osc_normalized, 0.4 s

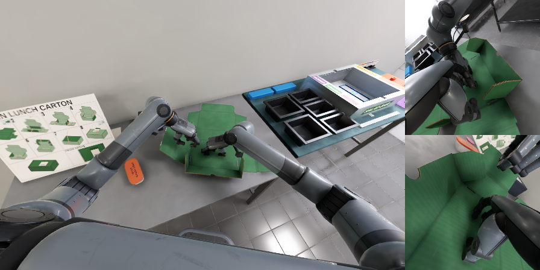R 505 7 801, 1 1 -100, 6 100 1, 25, tips 17 18 107, 27 75 108, 6 44 74, -13 41 66. L 479 127 900, -9 0 -100, -11 99 1, 10, tips 17 -27 108, 26 -65 109, 6 -43 72, -13 -40 65. Base. Head 8 52. Camera 121 10 1446, 61 9 -79, 14 -99 0

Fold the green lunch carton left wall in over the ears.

[0.000, 0.000, 0.000, 0.000, 0.000, 0.000, 0.45, 0.000, 0.000, 0.000, 0.000, 0.000, 0.000, 0.000, 0.000, 0.000, 0.000, 0.000, 0.000, 0.470, 0.016, 0.049, 0.003, -0.064, 0.001, 0.77, 0.000, 0.000, 0.000, 0.000, 0.000, 0.000, 0.000, 0.000, 0.000, 0.001, 0.000, 0.006, 0.000, 0.000, 0.000, 0.000, 0.000]
